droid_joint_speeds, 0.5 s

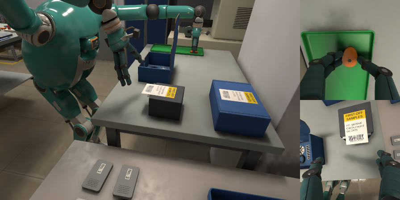R joints 3 139 23 107 -53 48 -59, 533 -277 983, 36 17 -92, 6 -99 -16, 126, tips 0 -75 146, 12 74 147, -12 74 147. L joints 105 63 -66 42 -92 93 -81, 660 429 872, 2 1 -100, 9 -100 -1, 34, tips 0 26 145, 12 -24 147, -12 -26 147. Torso joints 377. Base. Camera 793 -833 1246, -27 80 -54, 94 34 3

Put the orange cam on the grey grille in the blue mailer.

[0.00, 0.00, 0.00, 0.00, 0.00, 0.00, 0.00, 0.00, 0.000, 0.000, 0.000, 0.000, 0.000, 0.000, 0.000, 0.000, 0.000, 0.09, 0.01, 0.00, -0.03, -0.01, 0.09, -0.01, 0.85, 0.000, 0.004, 0.002, 0.000, -0.002, 0.000, 0.000, 0.000, 0.000, 0.000, 0.000, 0.000, 0.000]
